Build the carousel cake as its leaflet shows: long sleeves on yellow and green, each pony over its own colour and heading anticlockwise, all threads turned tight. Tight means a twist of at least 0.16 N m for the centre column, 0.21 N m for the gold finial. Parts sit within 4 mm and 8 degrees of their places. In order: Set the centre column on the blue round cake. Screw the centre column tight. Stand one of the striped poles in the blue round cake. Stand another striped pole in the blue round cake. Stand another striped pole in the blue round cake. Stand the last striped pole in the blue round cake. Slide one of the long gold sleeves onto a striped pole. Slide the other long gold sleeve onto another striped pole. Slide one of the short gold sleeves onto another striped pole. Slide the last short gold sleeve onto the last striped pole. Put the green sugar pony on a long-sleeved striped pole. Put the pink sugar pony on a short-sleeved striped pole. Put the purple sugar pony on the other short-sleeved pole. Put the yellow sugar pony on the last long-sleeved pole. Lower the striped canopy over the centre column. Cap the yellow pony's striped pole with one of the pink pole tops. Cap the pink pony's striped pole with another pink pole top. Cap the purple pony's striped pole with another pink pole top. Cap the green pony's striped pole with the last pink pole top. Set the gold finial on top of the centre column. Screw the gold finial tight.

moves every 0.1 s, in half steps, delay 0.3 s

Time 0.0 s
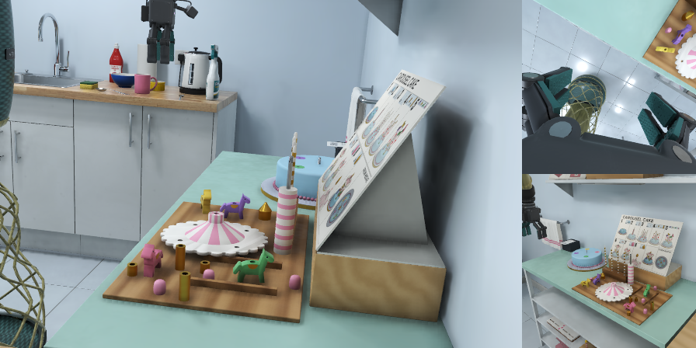C514 R443521590499600500507500400112e376393518

hold
R500502502
R500512500e500512500
R500524500e498526500
R498534500e498538498
R500542500e502542500
R500552502e506544504
R500552502e504544504
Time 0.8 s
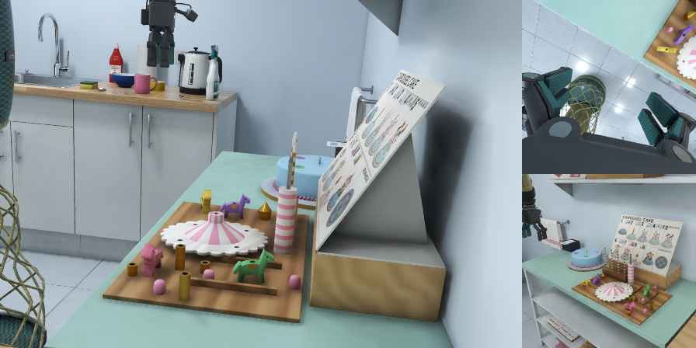C514 R443524590499600500507500400112e376396518

R500544500e500542500
R500540500e500540500
R498540500e500540500
R500538502e498540500
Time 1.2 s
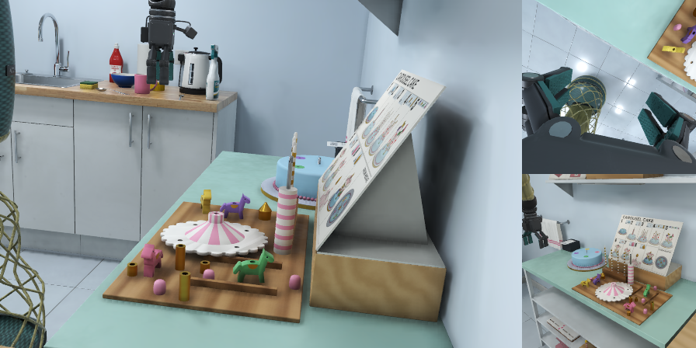C514 R443534590499600500507500400112e377405519

R500538502e498542500
R500542500e500542500
R500544500e502542500
R500540500e500540500
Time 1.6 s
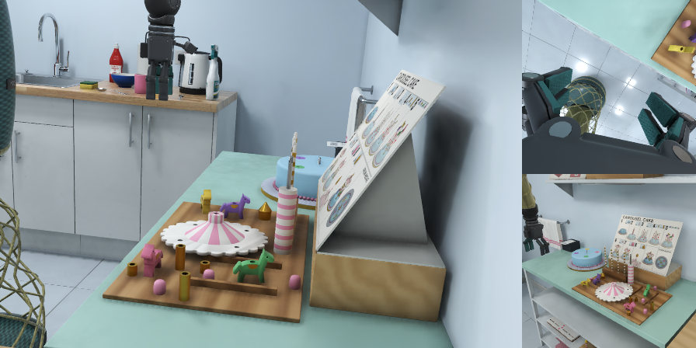C514 R443543590499600500507500400112e377414519

R500538502e498540498
R498540502e500542500
R498540500e500542500
R500540500e500540500
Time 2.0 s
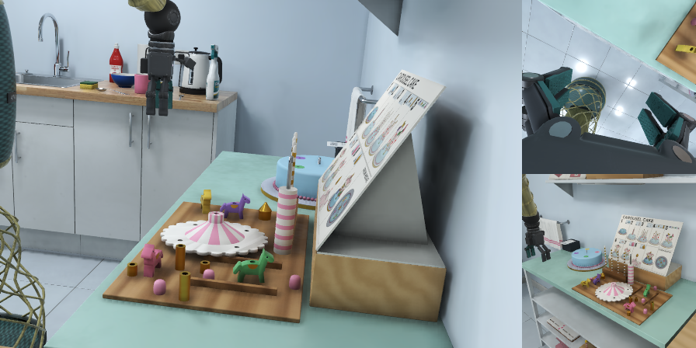C514 R443552590499600500507500400112e377423519

R500536500e498540498
R500526500e494538496
R500512500e494522496
hold
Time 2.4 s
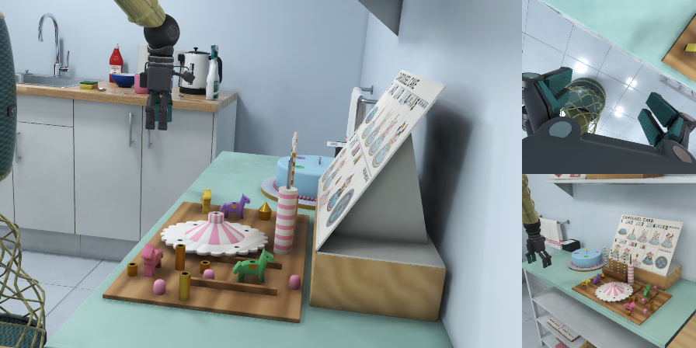C514 R443561590499600500507500400112e377432519

hold
hold
hold
hold
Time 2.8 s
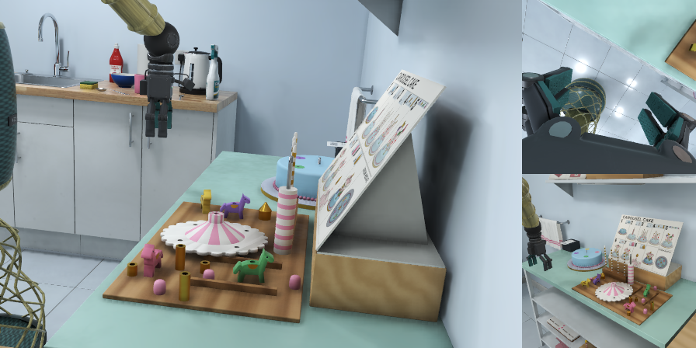C514 R443565590499600500507500400112e376437518

B504500497
B517500487
B532499476
B543499468
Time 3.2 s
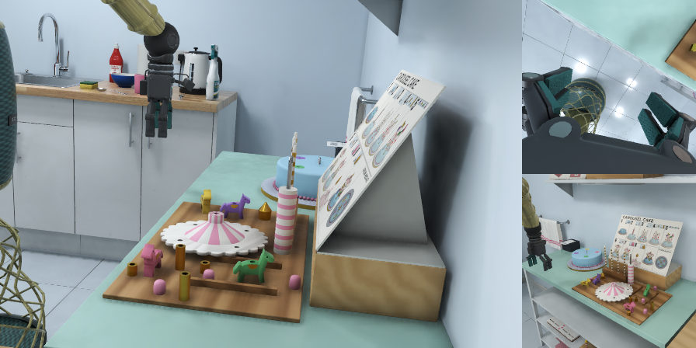C514 R443565590499600500507500400112e376437518

R502504498 B546499466
B540499469
B528499478
B513500491
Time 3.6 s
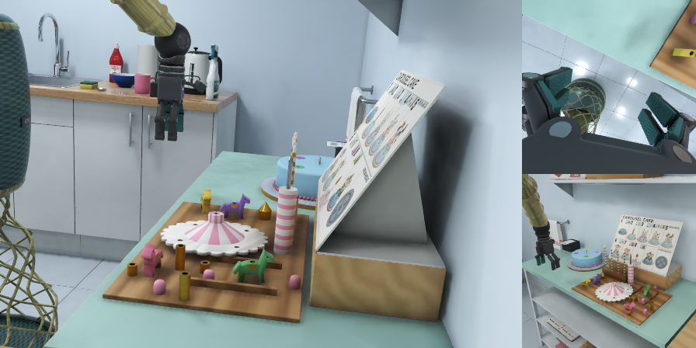C514 R456565578499600500499500400112e384437511

R498496504
hold
R500500502
hold
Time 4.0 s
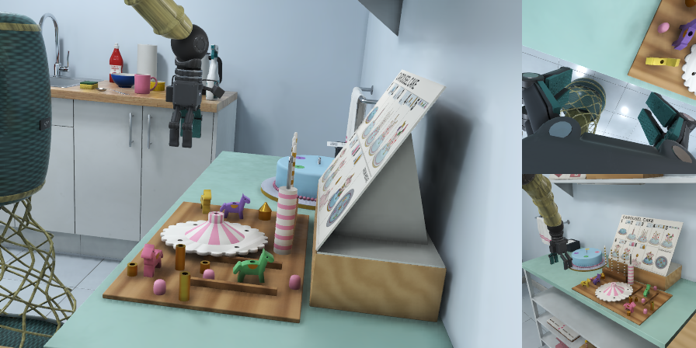C514 R463565569499600501494501400112e387437507

hold
hold
hold
hold
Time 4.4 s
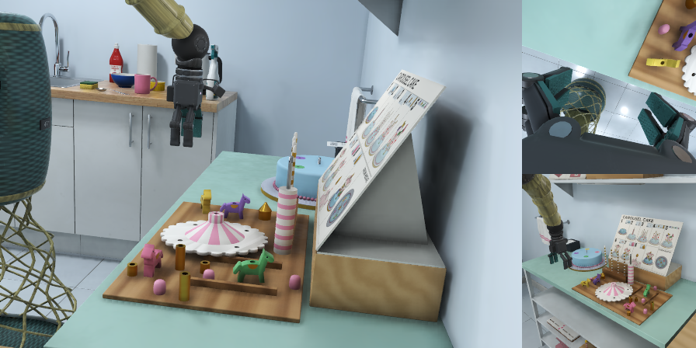C514 R464565570499600500494500400112e387437508

R514492476500490500500
R529484447500478500500
R543480423500470500500
R550476411500464500500e493544424
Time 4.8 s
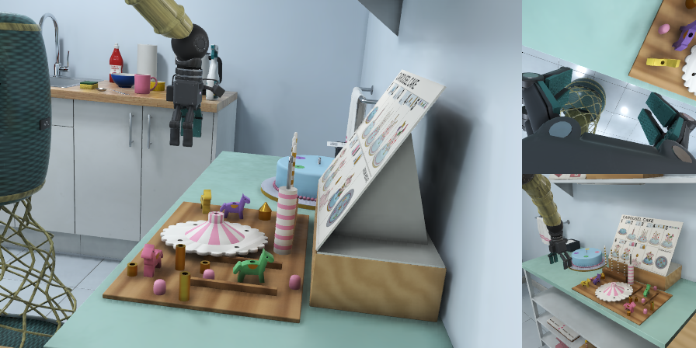C514 R463565570499600500494500400112e387437508

R550474409500462500500e493548424
R550474409498462500500e493544436
R552472409498462500500e495542446
R552472409498462498500e497540452
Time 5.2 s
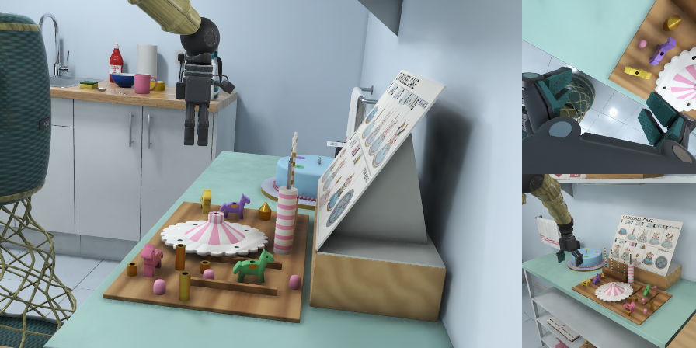C514 R473560553499600501519501402112e385447490

R552472409498462498500e497538458
R550474409498462500500e501538464
R552474409498464500500e505538468
R554472409500464498500
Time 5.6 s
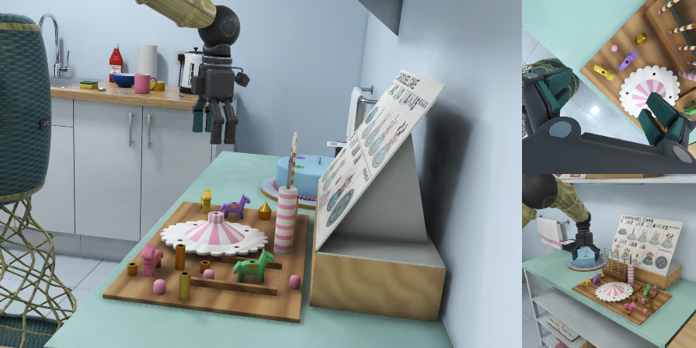C514 R485554532500600501547501412112e384456479

R552474409500462498500
R552472413498462498500
R563474423498462500500
R573476435498462500460e548530509
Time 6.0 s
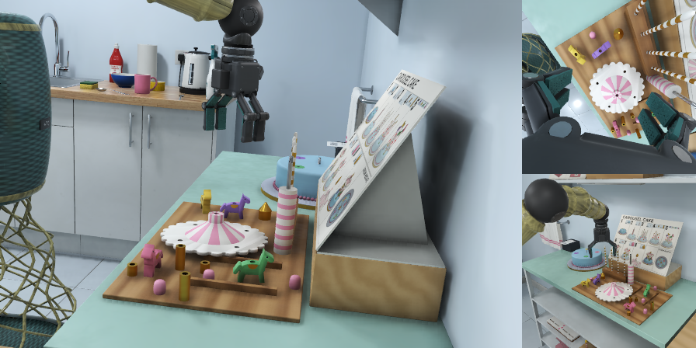C514 R495549514499600501567501426112e385463473

R579490450498466498460e556532517
R575502463498470498460e558530523
R558506475498478498460
R538506487498486498480
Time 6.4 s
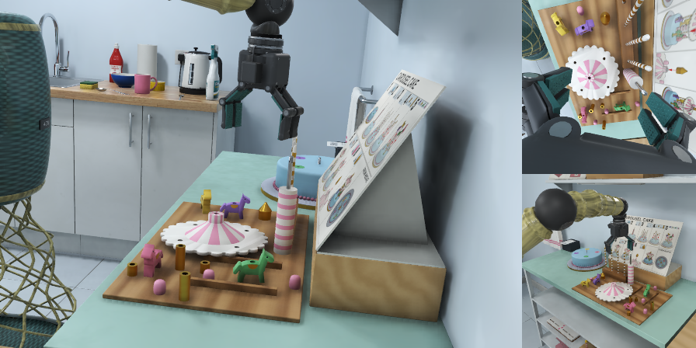C514 R510543495499600501588502452109e395471474

R518502496498492498500
hold
hold
hold
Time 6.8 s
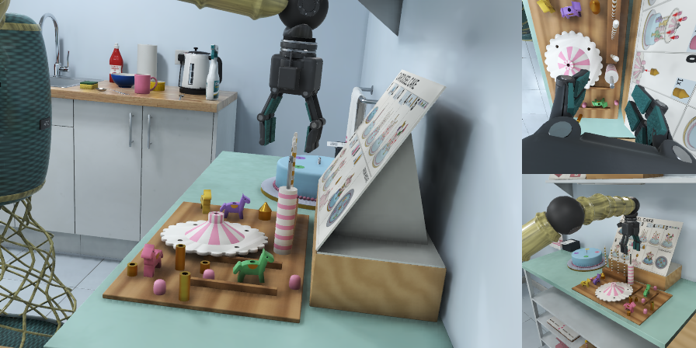C514 R521545490499600501594501465072e402475477

hold
hold
hold
R500498502
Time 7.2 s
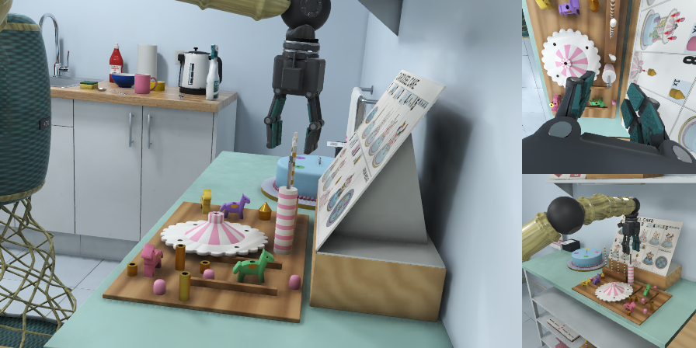C514 R522545490500600501594501466056e402475477

R500498504
R500498504
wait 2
R500524502
R500552502
R500568500
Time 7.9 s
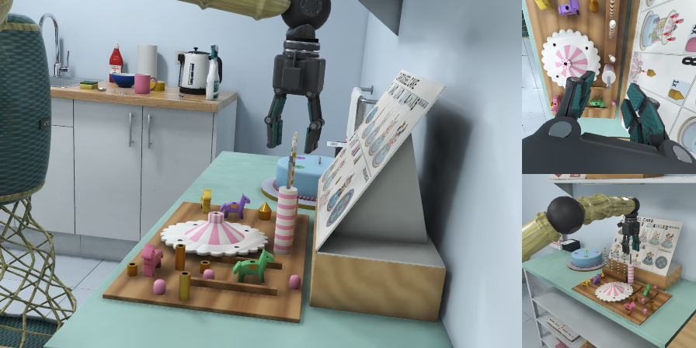C514 R522545490500600501594500466056e403475477

R500570500e506528486
R498568502
R498562502
R500548502
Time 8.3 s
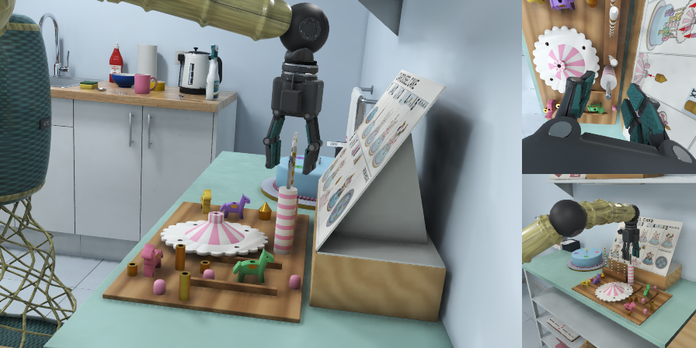C514 R522556490499600500594501466056e404478476

R500532502
R498514502
hold
hold
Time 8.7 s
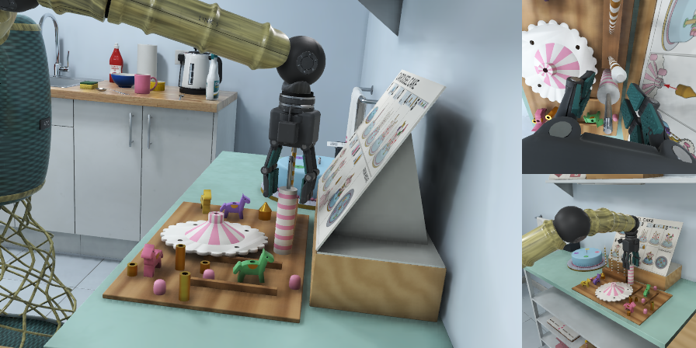C514 R522568490500600501594501466056e405483474

R500500500500500500460
R500500500500500500460
R500500502500500500460
R500498502500500500467
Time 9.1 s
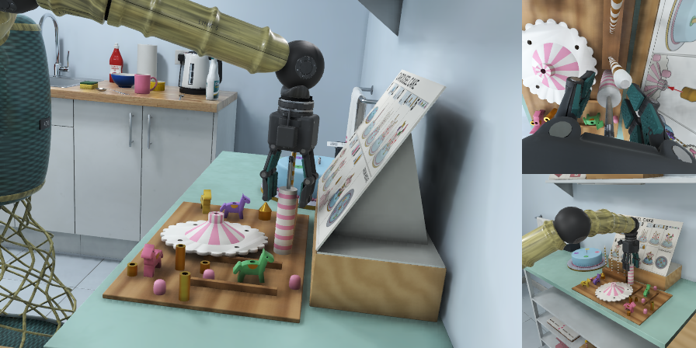C514 R522569490500600501594501466056e405483474

R500494502
R500476502
R498454502
R498442502e490484502
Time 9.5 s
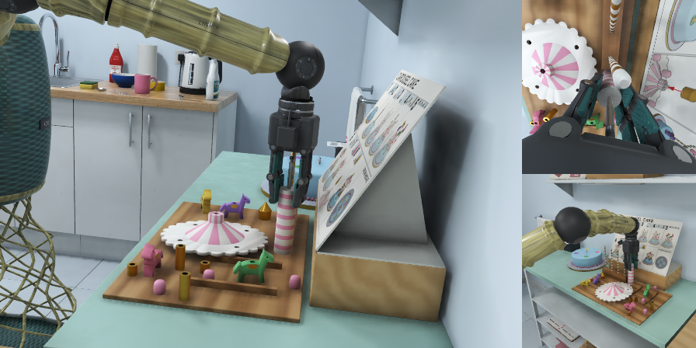C514 R522569490500600501594501466032e406483474

R498440502e490486502
R500454500
R500470502
R500484502
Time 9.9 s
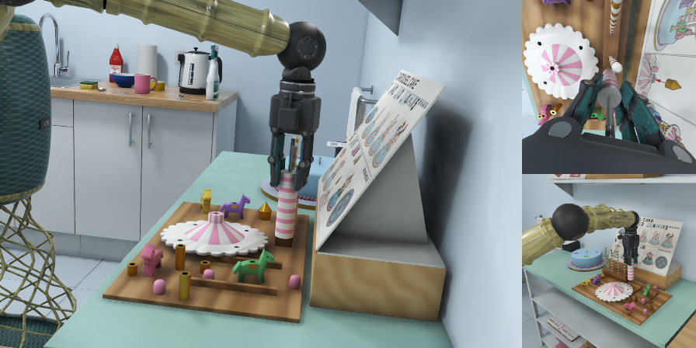C514 R522560490500600501594500466032e404481475

hold
hold
hold
R472490511
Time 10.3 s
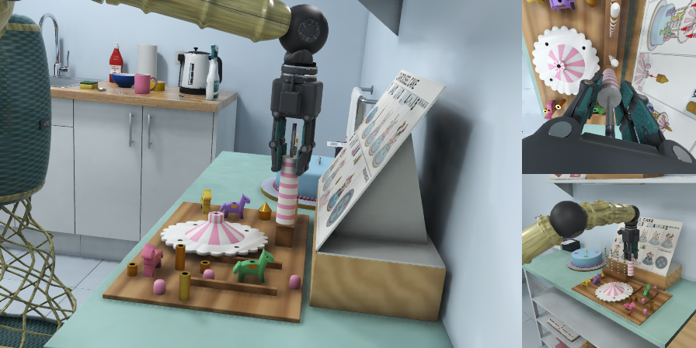C514 R522555490500600501594501466032e403479476

R444480523500498498500
R425468535500494498500e437474467
R423464549500494502500e444474475
R455466573500494502500e474472502
R492468592500494502500e511472530
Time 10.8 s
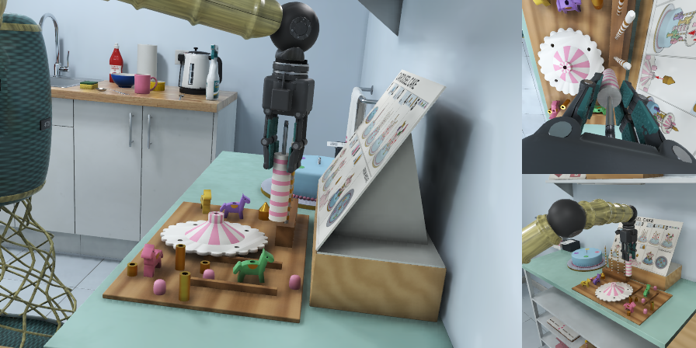C514 R514552493501600500594499467032e394474471

R516470602500494502500e535474545
R526474604500494502500e543476553
R528482599500494500500e545482555
R530486601500494500500e543486555
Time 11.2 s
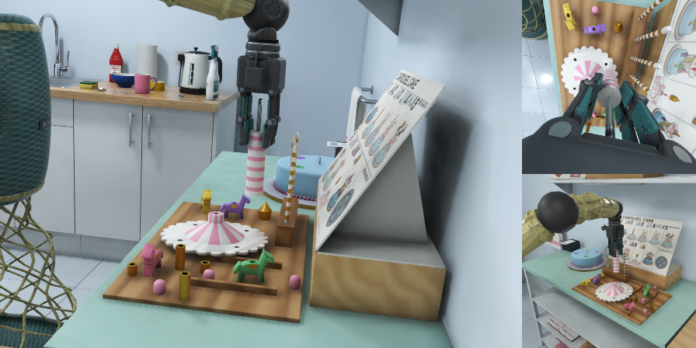C514 R507545510500600500596500471032e394468475

R528492601502494500500
R528498603502494498500
R530498601500494498500
R530498603500494500500e547498563
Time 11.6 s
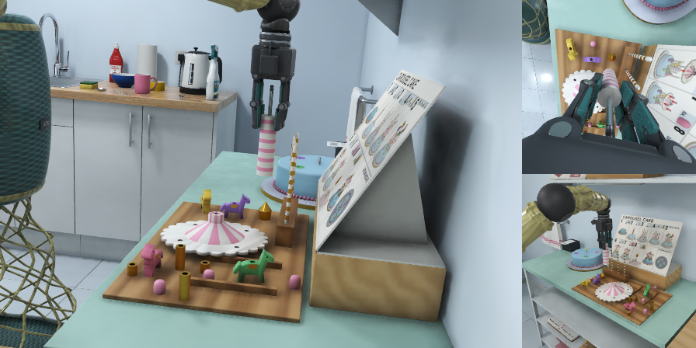C514 R512541529500600500597500475032e401465485

R530500603500494500500e547502563
R530500601500494498500e543500565
R528498601500494498500e541502569
R530496601500494498500e543506573
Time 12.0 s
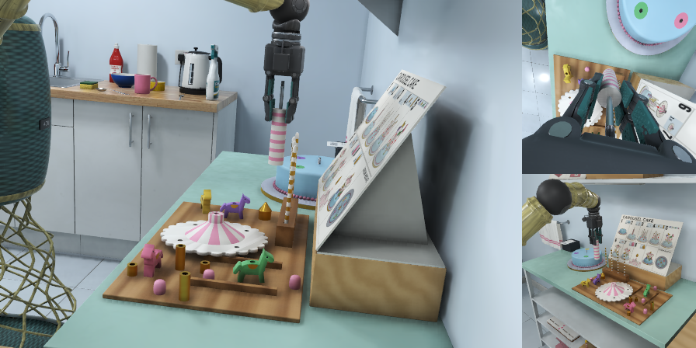C514 R519541551500600500598500480032e412463499

R542498597500494500500
R554500591502494500500
R564502583502494498500
R571500573500494498500
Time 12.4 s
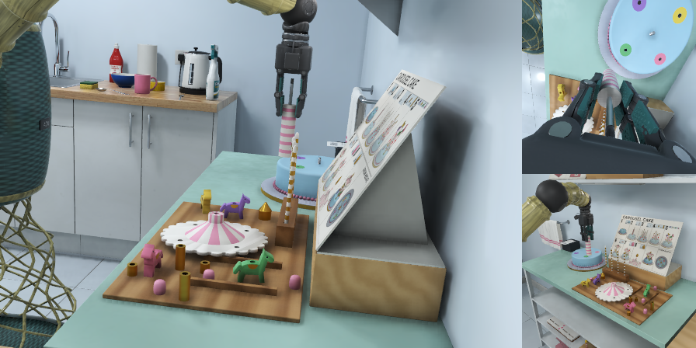C514 R526541576500600500599500485032e425465520

R569498561500494498500
R561500551
R541506533500498498500
R520514516
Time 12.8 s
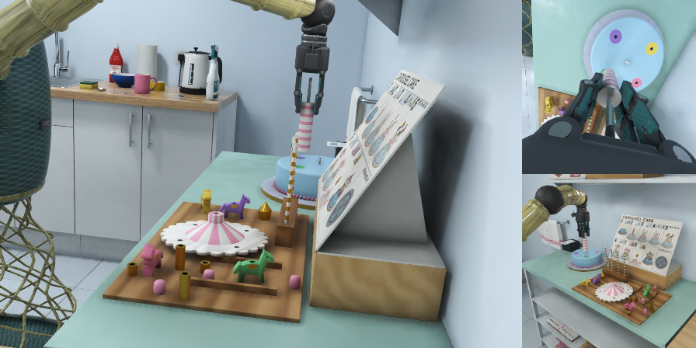C514 R541541594499600500599501489032e436473539

R508512504e508514500
R502508498
R500504498
hold
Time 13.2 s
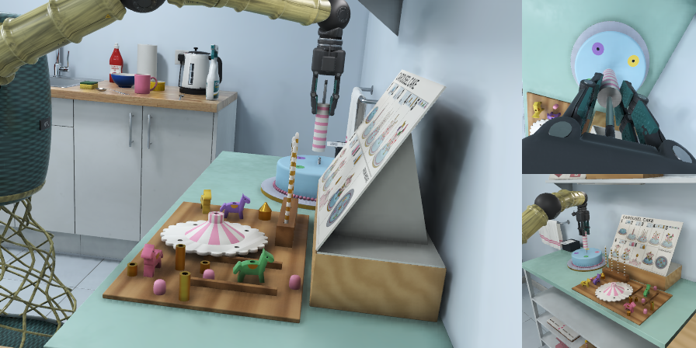C514 R548543600500600500600500491032e440478547

hold
hold
hold
hold
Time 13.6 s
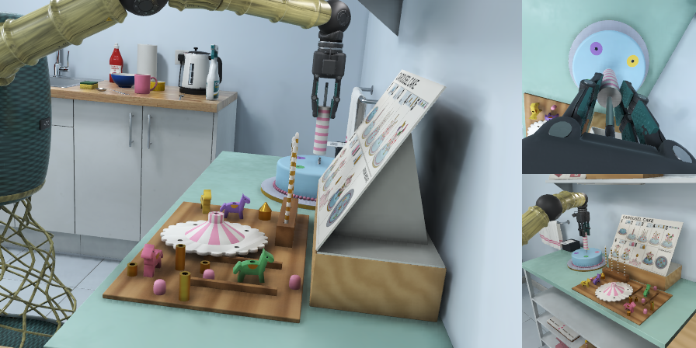C514 R549544600500600500600500491032e441479546

hold
R500500498
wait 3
R500502500
R500506500
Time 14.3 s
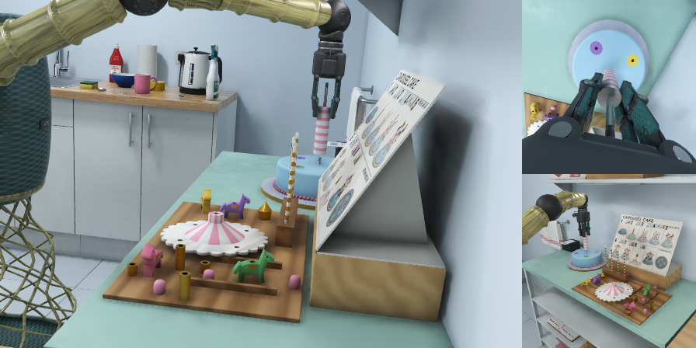C514 R549544599500600500600500491032e441479546

R500510500
R500510500
R500512500
R500516500
R500518500
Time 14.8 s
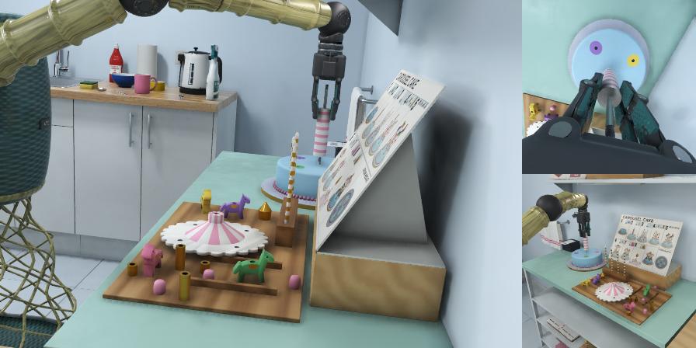C514 R549546599500600500600500491032e441480546

R500516502
R500508502
hold
hold
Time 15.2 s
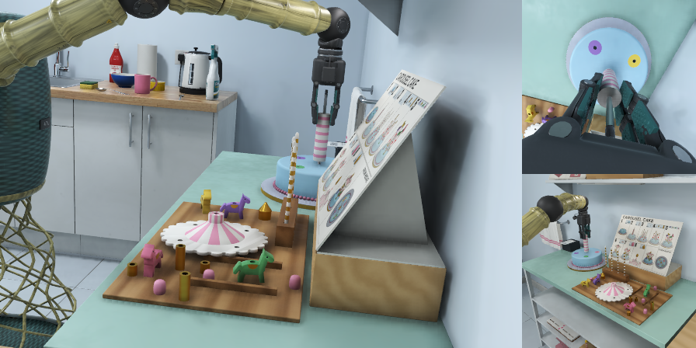C514 R549549599500600500600500491032e441481545

R500502502500544500500
R498502502500588500500
R498502502500604500500e492482516
R500500502500604500500
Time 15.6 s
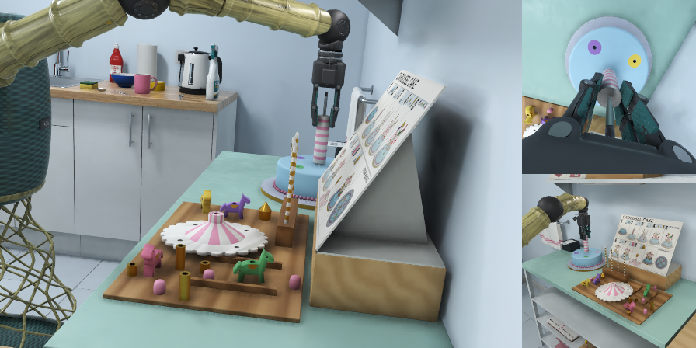C514 R549550599500600500599500487032e442481545

R500500500500604500500
R500500502500604500500
R500500502500606500500e492486522
R500500502502606500500
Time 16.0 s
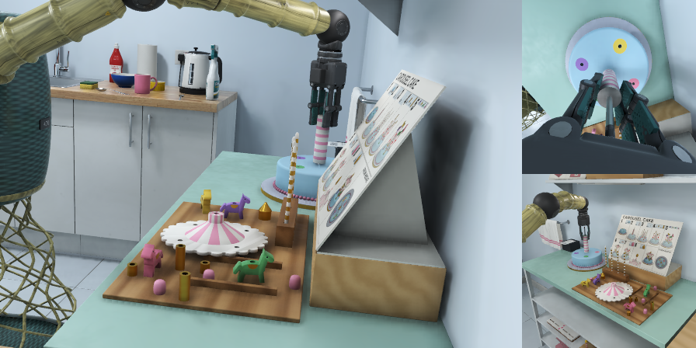C514 R549550599500600500561500421032e440477549

R500500500502604500500
R500500500502604500500
R500500502502606500500
R498500502502606500500e491484528
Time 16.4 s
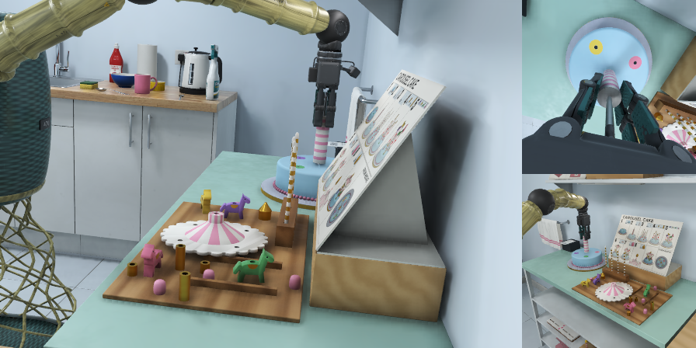C514 R549550599500600500485500401032e438473555

R498500502502604498500
R498500500500604498500
R498500502500604498500e491488532
R498498502500606500500
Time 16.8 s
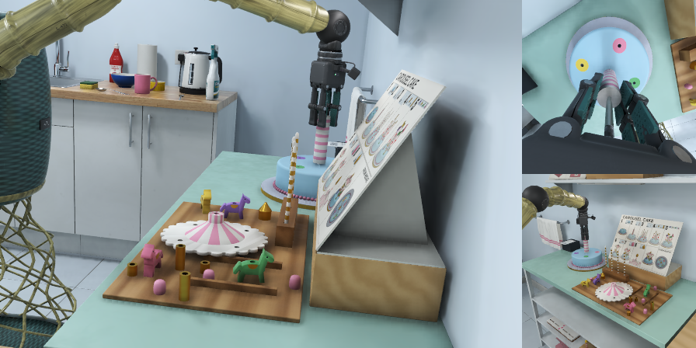C514 R549550600500600500413500450032e436469564

R498498500502606500500
R498498502500604500500
R498498502500604500500
R498500502500598500516e493496534
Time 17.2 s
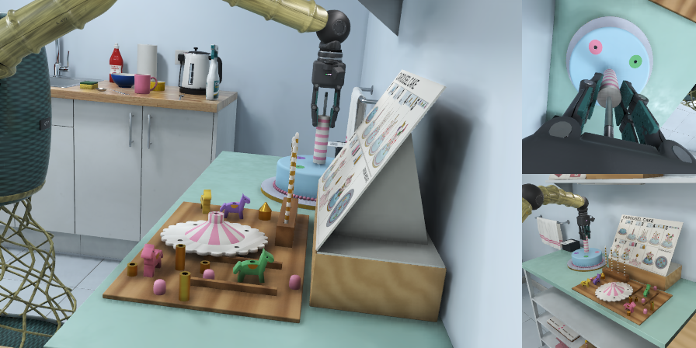C514 R549550600500600501402500518032e435468569

R498498502500560500500
R498498500498520500500
hold
hold
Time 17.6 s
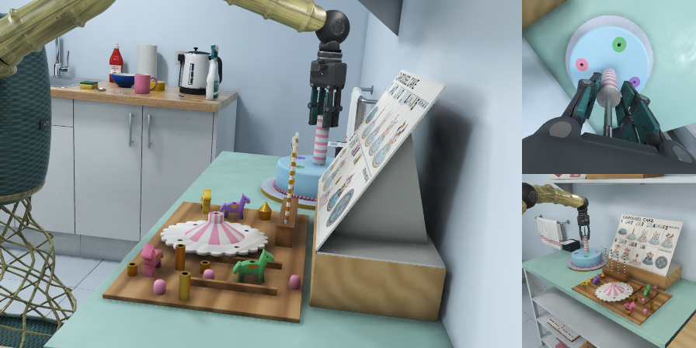C514 R549550600501600501439500579044e433467577

hold
R500500500500454500500
R500500500500408500500
R500500498500394500500e509504458
R498500500498392500500
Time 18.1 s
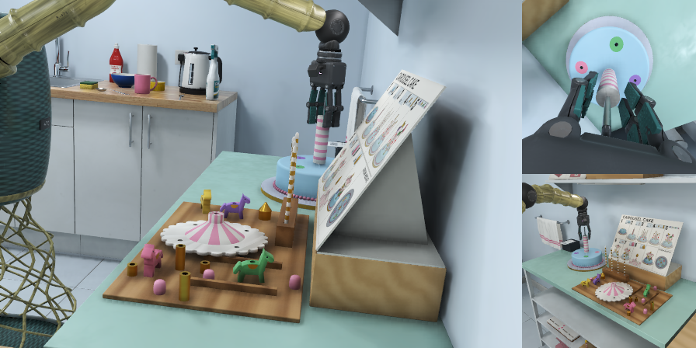C514 R549550600501600500438500578048e433466577

R500500500498392500500
R500500500498392500500e511512458
R500500500500392500500
R500500498500392500500
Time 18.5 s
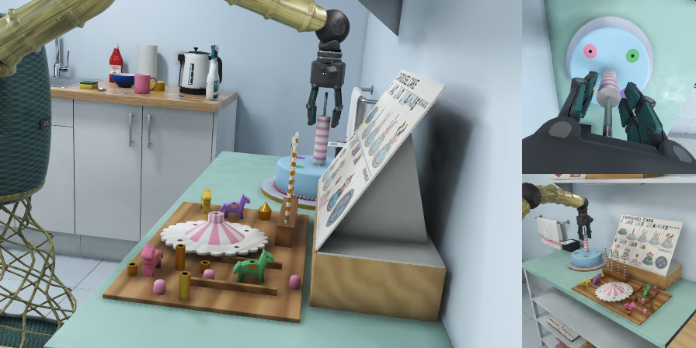C514 R549550600501600500402501519048e434467571

R500500500498392500500
R500500502498392500500e511518466
R500500500500392502500
R500500498500392502500
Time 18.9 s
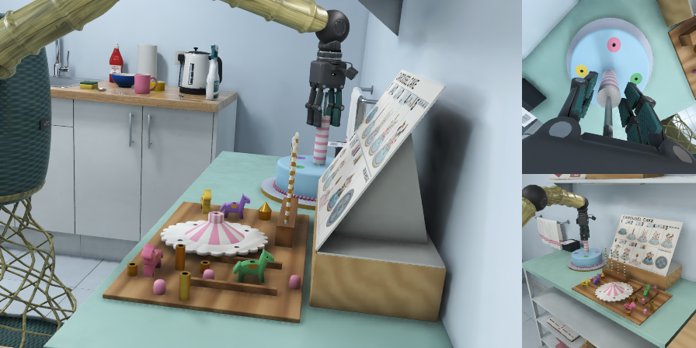C514 R549550599501600500419501441048e436469562

R500500500498394500500
R500500502498392498500e509518470
R500500500500392500500
R500500498500392500500
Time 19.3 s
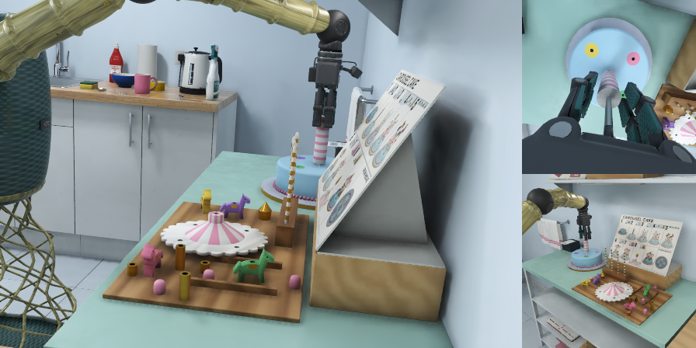C514 R549550599500600500489500401048e438473556

R498502500498392500500
R498498502498392500500e510522476
R500500502500392500500
R500502498500394500500
